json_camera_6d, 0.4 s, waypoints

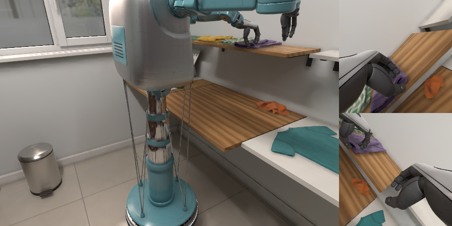R 499 -329 907, 17 82 55, 65 -51 56, 29, tips 15 25 125, 21 69 126, 4 69 125. L 440 -371 1131, 31 81 50, -88 44 -19, 29, tips 15 -25 124, 21 -69 125, 4 -69 125. Base. Camera 1328, -2 -91 -41
{"right": {"position": [0.499, -0.329, 0.907], "rotation": [-0.739, -0.266, 0.619, 0.652, -0.513, 0.558], "gripper": 0.029, "thumb": [0.015, 0.025, 0.125], "index": [0.021, 0.069, 0.126], "middle": [0.004, 0.069, 0.125]}, "left": {"position": [0.440, -0.371, 1.131], "rotation": [0.371, 0.377, -0.849, -0.876, 0.445, -0.185], "gripper": 0.029, "thumb": [0.015, -0.025, 0.124], "index": [0.021, -0.069, 0.125], "middle": [0.004, -0.069, 0.125]}, "base": [0.000, 0.000, 0.000]}

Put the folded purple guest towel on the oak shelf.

{"right": {"position": [0.499, -0.331, 0.912], "rotation": [-0.739, -0.266, 0.619, 0.652, -0.513, 0.559], "gripper": 0.028, "thumb": [0.015, 0.025, 0.125], "index": [0.021, 0.069, 0.126], "middle": [0.004, 0.069, 0.126]}, "left": {"position": [0.405, -0.401, 1.119], "rotation": [0.370, 0.378, -0.849, -0.877, 0.444, -0.185], "gripper": 0.029, "thumb": [0.015, -0.025, 0.124], "index": [0.021, -0.069, 0.125], "middle": [0.004, -0.069, 0.125]}, "base": [0.000, 0.000, 0.000]}
